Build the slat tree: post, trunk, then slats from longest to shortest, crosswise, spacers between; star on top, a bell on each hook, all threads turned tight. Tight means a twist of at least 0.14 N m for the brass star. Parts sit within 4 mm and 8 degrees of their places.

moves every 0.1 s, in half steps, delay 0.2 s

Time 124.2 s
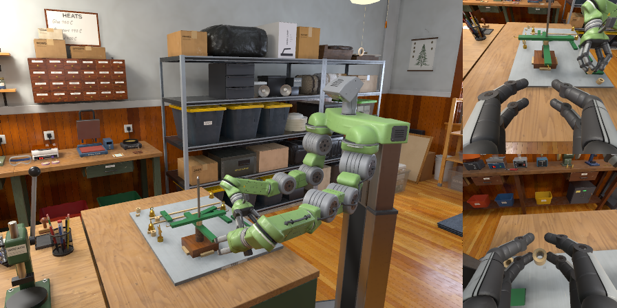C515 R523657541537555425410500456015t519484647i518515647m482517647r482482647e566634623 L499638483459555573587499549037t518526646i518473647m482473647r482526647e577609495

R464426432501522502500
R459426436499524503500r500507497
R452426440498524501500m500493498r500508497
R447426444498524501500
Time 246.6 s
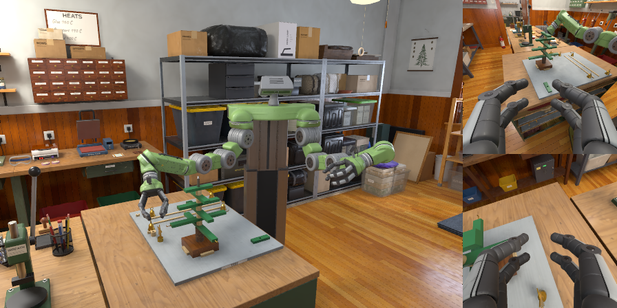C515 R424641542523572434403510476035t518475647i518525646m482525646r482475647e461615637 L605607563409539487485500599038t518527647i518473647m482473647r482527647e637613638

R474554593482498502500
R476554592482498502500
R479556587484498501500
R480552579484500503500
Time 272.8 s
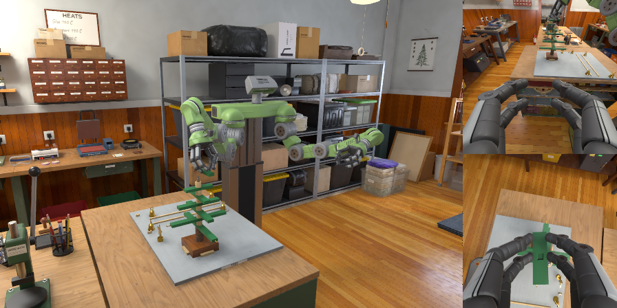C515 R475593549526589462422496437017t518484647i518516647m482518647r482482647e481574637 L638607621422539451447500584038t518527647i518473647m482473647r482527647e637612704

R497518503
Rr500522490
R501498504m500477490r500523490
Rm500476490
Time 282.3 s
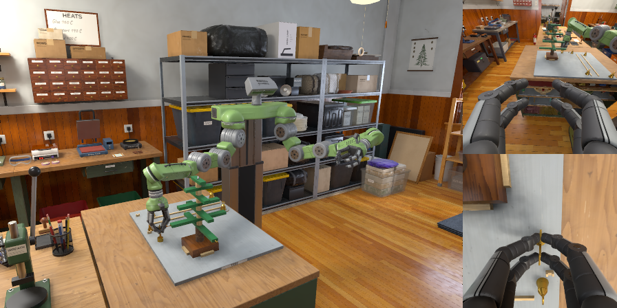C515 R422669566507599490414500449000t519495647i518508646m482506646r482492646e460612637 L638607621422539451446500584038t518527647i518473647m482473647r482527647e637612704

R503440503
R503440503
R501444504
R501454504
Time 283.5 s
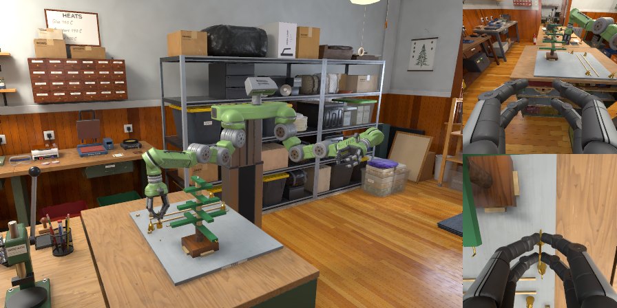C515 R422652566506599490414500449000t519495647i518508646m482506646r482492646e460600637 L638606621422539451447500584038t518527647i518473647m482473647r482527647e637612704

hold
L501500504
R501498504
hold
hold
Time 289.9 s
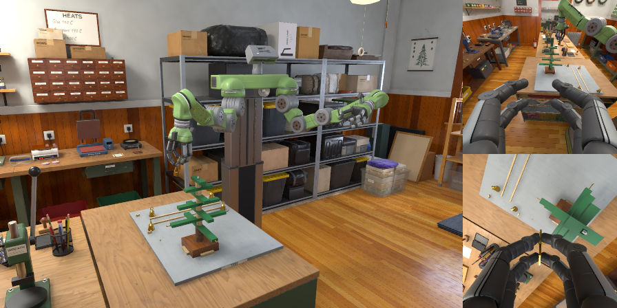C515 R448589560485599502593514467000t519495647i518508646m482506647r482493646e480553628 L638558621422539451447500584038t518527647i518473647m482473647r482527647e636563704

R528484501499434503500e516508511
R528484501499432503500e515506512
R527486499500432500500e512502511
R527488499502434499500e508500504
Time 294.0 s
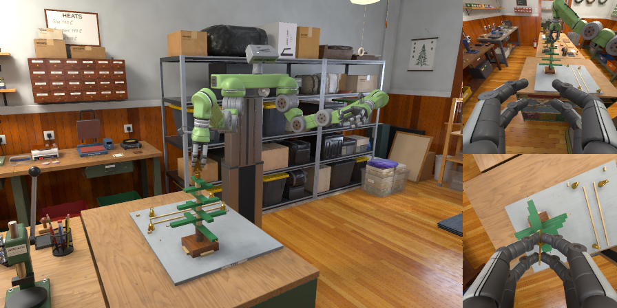C515 R468589553488599497482500598000t519495647i518508646m482506646r482493646e489555625 L638558621422539451446500584038t518527647i518473647m482473647r482527647e637564703

hold
R501500502t500512494i500482490m500484492r500516492
Rt500505498i500493497m500494497r500506497
Rt500499500i500501500m500501500r500499500
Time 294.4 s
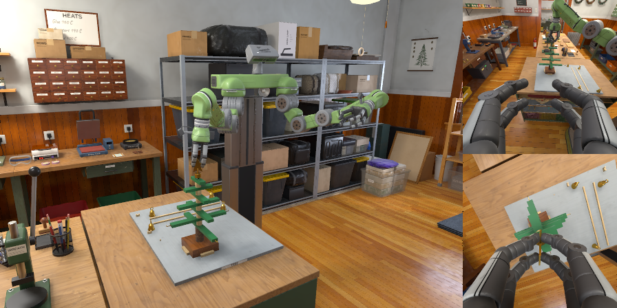C515 R468589553488599497482500598000t519495647i518508646m482506646r482493646e489554626 L638558621422539451446500584038t518527647i518473647m482473647r482527647e637564703

Rt500499500i500501500m500501500r500499500
Rt500498500i500501500m500501500r500498500
Rt500498500i500502500m500502500r500498500
Rt500494500i500505500m500505500r500495500
R499498504496518501500t500494500i500505500m500506500r500494500
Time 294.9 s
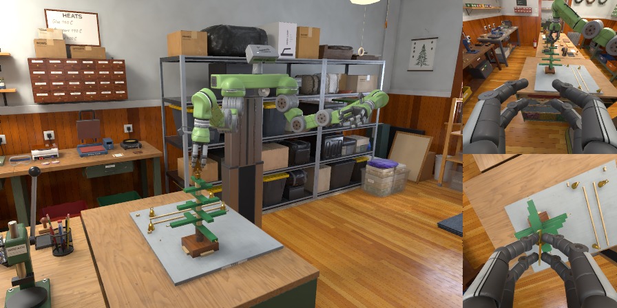C515 R468590552488599498482500598002t519492647i518510647m482508647r482490646e489554626 L638558621422539451446500584038t518527647i518473647m482473647r482527647e637564703

R499496504491558499500i500503500r500497500
R502496506489590498500i500501500m500502500
R502496506489602498500i500499500
R501498504488602496500e502484499
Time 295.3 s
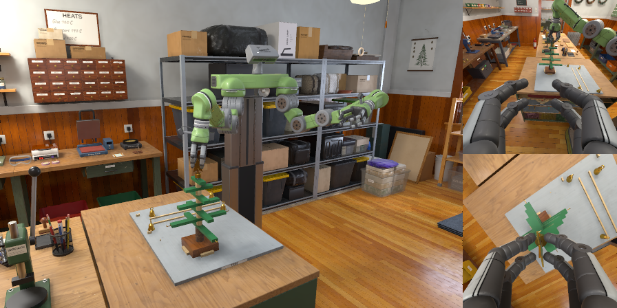C515 R467590552488599497519505598013t519486647i518515647m482514647r482485646e489553627 L638558621422539451447500584038t518527647i518473647m482473647r482527647e637564703

R501498504486602496500t500501499
R501498504487602498500e502496499
R501498504489602498500e503502495
R501496504488602496500m500498499e501502496
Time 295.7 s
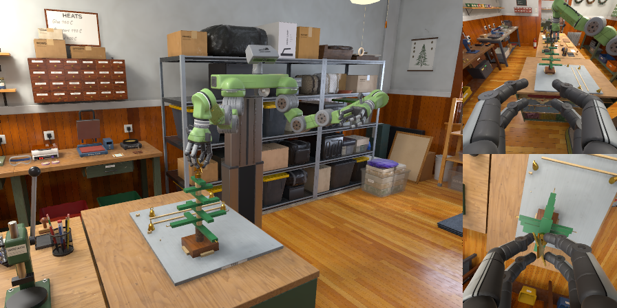C515 R468590552488599497576511564013t519485647i518514647m482515647r482486646e489550627 L638558621422539451446500584038t518527647i518473647m482473647r482527647e637564703

R502496506486604496500e501498497
R500498506487602498500e502498499
R502498506489602498500e501498496
R502498506488602496500t500501500m500498499e501500496
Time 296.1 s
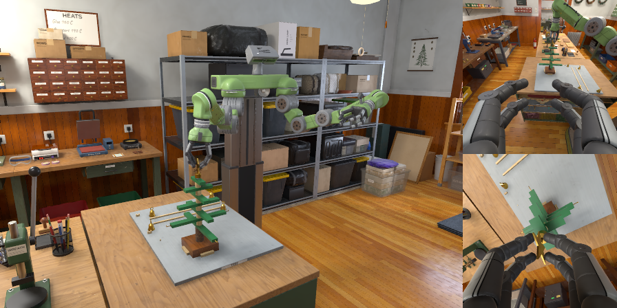C515 R468590552488599497599512494012t519485647i518514647m482515647r482486646e489550627 L638558621422539451447500584038t518527647i518473647m482473647r482527647e637564703

R501498504486602496500e501500497
R499498504486604496500m500498499e501500497
R501498504486604496500e501498496
R502498506489602498500t500502499e501500497
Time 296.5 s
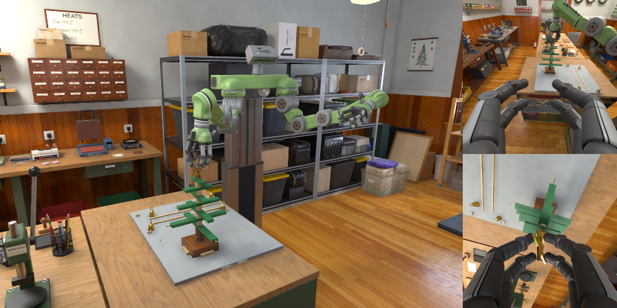C515 R468590552488599497560505420012t519486647i518514647m482514646r482486646e489550627 L638558621422539451446500584038t518527647i518473647m482473647r482527647e637564703

R502498506489602498500e503500495
R501496504486602496500e502500499
R501496504486602496500e501500497
R500498506487602498500e501500497
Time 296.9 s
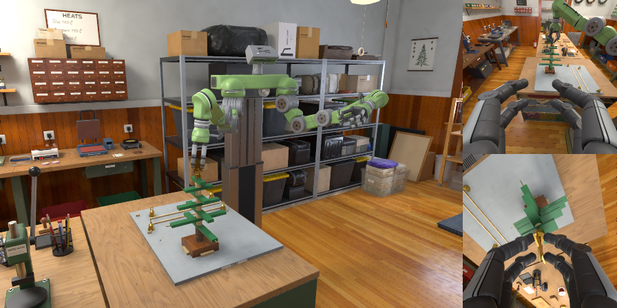C515 R468590552488599497489496401012t519486646i518514647m482514646r482486646e489550627 L638558621422539451446500584038t518527647i518473647m482473647r482527647e637564703

R500498506487604498500e503500497
R501498504486602496500t500501500e501500496
R501496504486602496500e501498496
R501496504488602496500m500499500e501498496
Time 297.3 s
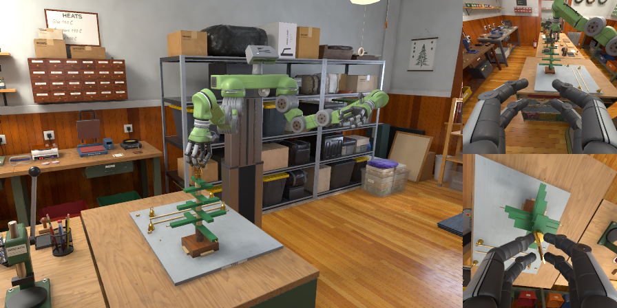C515 R468590552488599497424489436012t519486646i518514647m482514646r482486646e489550627 L638558621422539451446500584038t518527647i518473647m482473647r482527647e637564703

R502498506488602496500e503502497
R502498506487602498500e503500497
R501498504487604498500e503496497
R501498504489584498500m500498500
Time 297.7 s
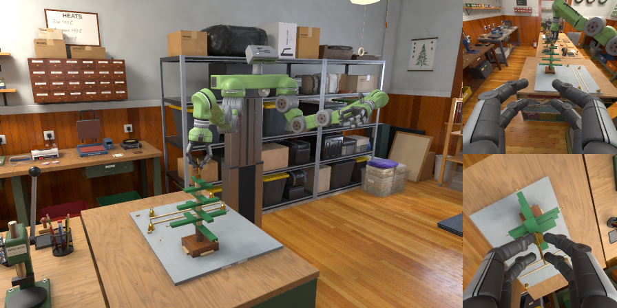C515 R468590552488599497401488508012t518486647i518514647m482514646r482486646e489550627 L638558621422539451446500584038t518527647i518473647m482473647r482527647e637564703

R500498506495544497500e502498499
hold
Rm500499500
hold
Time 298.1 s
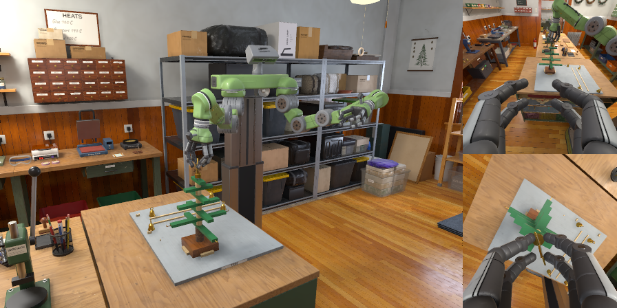C515 R467590552488599498411491545012t518486647i518514647m482513647r482486646e489550627 L638558621422539451446500584038t518527647i518473647m482473647r482527647e637564703

R503492503501488502500
R504480505503462503500
R506472506507440502500m500500499
R504472507509430501500t500499500m500501500e501496489 Le503496497
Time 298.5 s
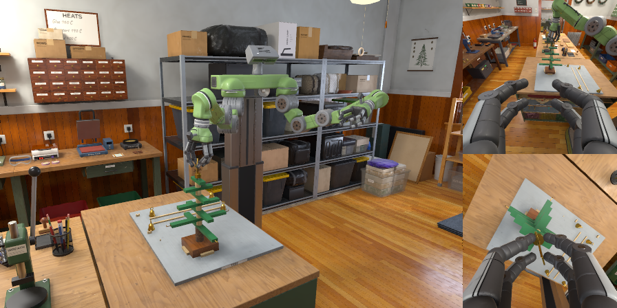C515 R468589552488599497408490538011t518487646i518514647m482513647r482486646e489550627 L638558621422539451446500584038t518527647i518473647m482473647r482527647e637564703

R504480505509420501500
R501490504511406502500
R501496504512396504500e503500495
R501498504514390504500
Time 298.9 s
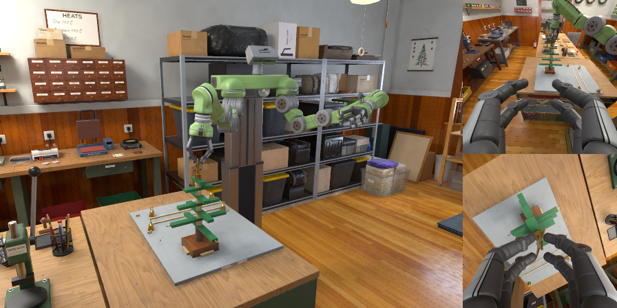C515 R468585552488599497402488483012t518486646i518514647m482514646r482486646e489549626 L638558621422539451446500584038t518527647i518473647m482473647r482527647e637564703

R502498506514390504500e501498497
R502498506514390504500
R502498506513390502500e501500496
R500498506513388502500e501498497
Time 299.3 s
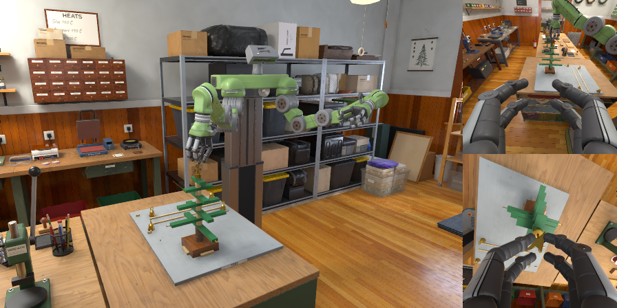C515 R468584552487599497454492412012t518486646i518514647m482514647r482486646e489550626 L638558621422539451447500584038t518527647i518473647m482473647r482527647e637564703

R500498506514390504500e501498497
R499498504514390504500e504496499 Le503500497
R501496504512390504500e501498497
R502496506511388502500
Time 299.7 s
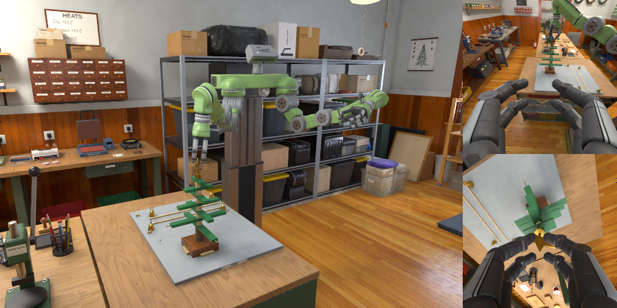C515 R468585553488599498524501403012t518486646i518514647m482514647r482486646e489550626 L638558621422539451446500584038t518527647i518473647m482473647r482527647e637564704

R502498506514388504500e501500497 Le503500497
R501498504514390504500e503494495
R501504504511410502500
R499516504507448502500e501514496
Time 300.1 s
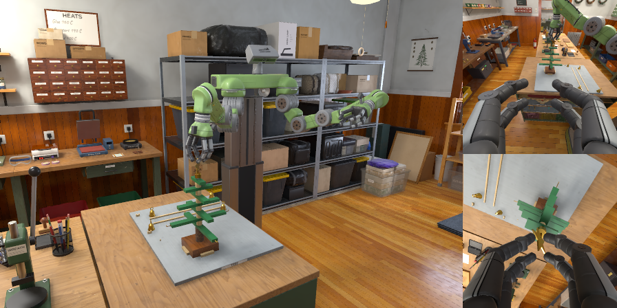C515 R468584552488599497587509452012t518486646i518514647m482514647r482486646e489550626 L638558621422539451446500584038t518527647i518473647m482473647r482527647e637564703

R497520505503480501500e502514499
R497520505e500512500
R497514505e502508499
Re502504499
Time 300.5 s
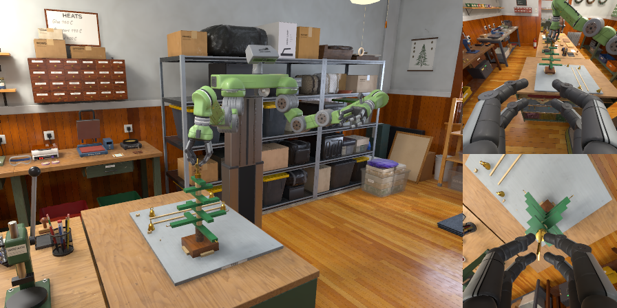C515 R468588552488599498598511485012t518486646i518514647m482514647r482486646e489552626 L638558621422539451446500584038t518527647i518473647m482473647r482527647e637564703

hold
hold
hold
R502498506496542499500
R502498506489584498500
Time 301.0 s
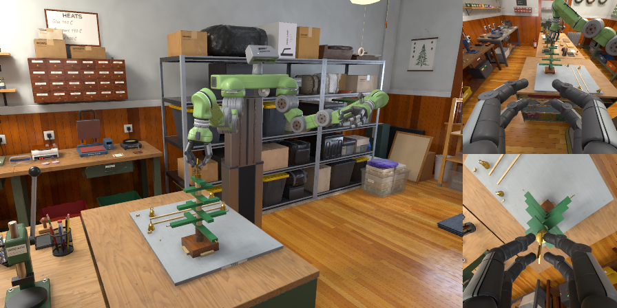C515 R468589552488599497598511485012t518486646i518514647m482514647r482486646e489553626 L638558621422539451447500584038t518527647i518473647m482473647r482527647e637565703

R501498504486602496500e503486501
R501498504486604496500e501494497
R501496504489604498500e503498495
R502498506489602498500t500501500e503502495
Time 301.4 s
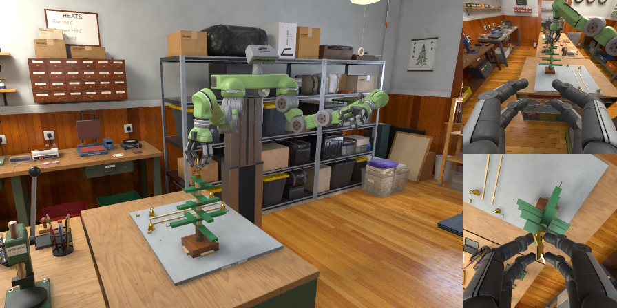C515 R468590552488599497579508439012t518485647i518514647m482515647r482486646e489551627 L638558621422539451447500584038t518527647i518473647m482473647r482527647e637564703

R501498504486602496500e501502497
R501498504486604496500m500498499
R502498506487606498500e503494501
R502498506487604498500t500502500e503506495 Le499492498
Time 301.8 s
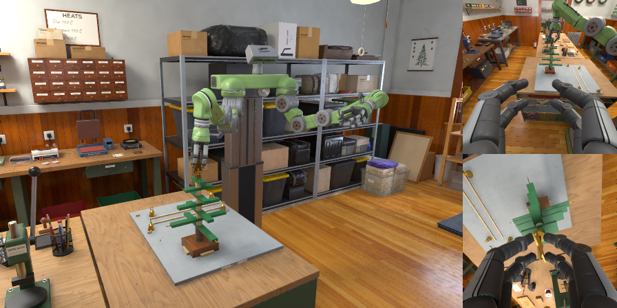C515 R468590552488599497505498400013t518485647i518514647m482515647r482486646e489550627 L638558621422539451447500584038t518527647i518473647m482473647r482527647e637565703

R501496504486602496500e501508496
R501496504486604496500e501500496
R500500506488604496500e501500496
R500498506487604498500t500501499m500498500e501498496
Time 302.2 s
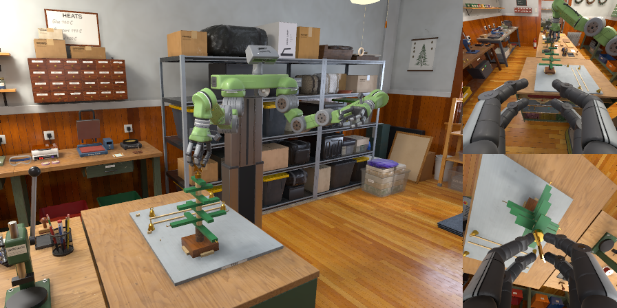C515 R468589552488599497434490425012t518486647i518514647m482514646r482486646e489550627 L638558621422539451447500584038t518527647i518473647m482473647r482527647e637564704

R499498504487604498500e501500496
R501496504486604496500e501500497
R502496506486604496500
R502498506489596498500e502490499
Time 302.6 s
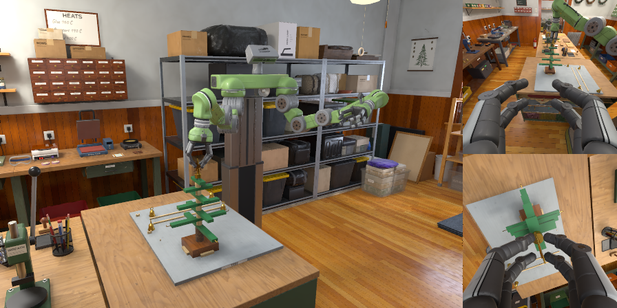C515 R468590552488599497401488494012t518486647i518514647m482514647r482486646e489550627 L638558621422539451446500584038t518527647i518473647m482473647r482527647e637564704

R502498506493562498500
hold
hold
hold
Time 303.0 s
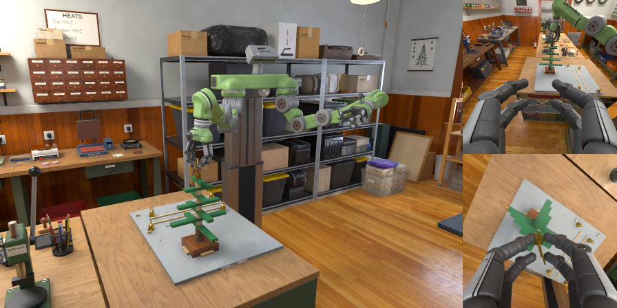C515 R468590552488599498413491548012t518486647i518514647m482514647r482486646e489549627 L638558621422539451446500584038t518527647i518473647m482473647r482527647e637564704

R504486505503474501500
R504476505505446503500m500499499
R504474505507432502500e502498493
R504478505509424501500m500501500e501504489 Le503498497
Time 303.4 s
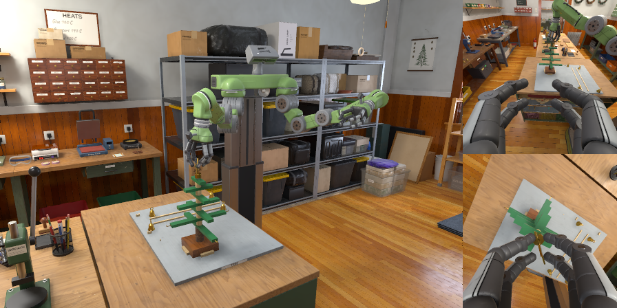C515 R468588552488599497407489536011t518487646i518514647m482513647r482486646e489548627 L638558621422539451446500584038t518527647i518473647m482473647r482527647e637564704

R502486506511410502500t500499500
R501494504512398504500
R501498504514392504500e503504495
R502498506514390504500e501496497
